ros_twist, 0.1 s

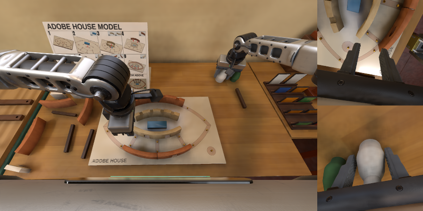R 597 -335 31, 17 -4 -98, 25 97 0, 51. L 264 87 144, 0 0 -100, -100 -4 0, 36. Base. Head 0 58. Camera 109 -1 513, 53 0 -85, 0 -100 0

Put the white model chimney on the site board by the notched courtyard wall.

right_twist: {linear: {x: 0.000, y: 0.000, z: 0.000}, angular: {x: 0.03, y: 0.01, z: -0.01}}
right_gripper: {position: 0.011}
left_twist: {linear: {x: 0.029, y: 0.254, z: -0.040}, angular: {x: -0.04, y: 0.01, z: 0.98}}
left_gripper: {position: 0.036}
cmd_vel: {linear: {x: 0.000, y: 0.000}, angular: {z: 0.00}}
head: {pan: 0.00, tilt: 0.00}
